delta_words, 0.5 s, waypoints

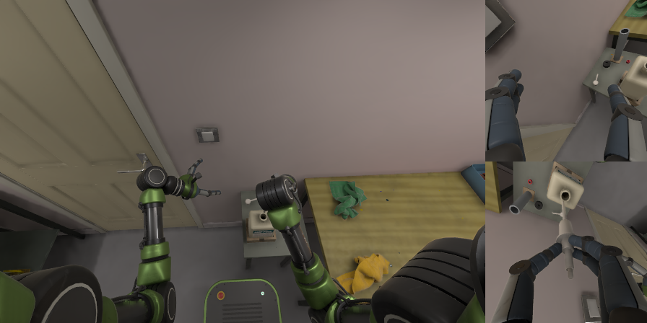R 100 661 324, -17 94 29, -84 1 -54, 9, tips 0 -13 145, 12 12 146, -12 13 146. L -142 713 421, 48 56 67, 55 40 -73, 126, tips 0 75 145, 12 -74 147, -12 -74 147. Base. Camera 1131, 0 82 57, 100 0 0

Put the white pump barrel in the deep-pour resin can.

R left 1 down 35 cw 1 close 9t500508497i500497499m500490496 L right 1 near 1 B499500500
